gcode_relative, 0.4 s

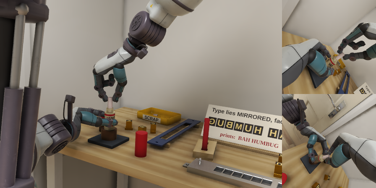R 517 176 154, 28 9 -95, -29 96 0, 2, tips 22 42 153, 24 73 154, 9 54 80. L 511 182 77, 83 -53 -17, -53 -85 1, 47, tips 21 -24 153, 30 -92 155, 6 -91 154. Base. Camera -330 -309 366, 90 40 -20, 41 -91 5

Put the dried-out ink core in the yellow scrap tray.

T1 G91 G1 X0.4 Y-0.2 Z68.0 A0.0 B0.0 C0.0 S0.0
T1 M100 (middle) 0.0 1.0 -1.5
T2 G91 G1 X0.0 Y0.0 Z0.0 A0.0 B0.0 C0.0 S46.9
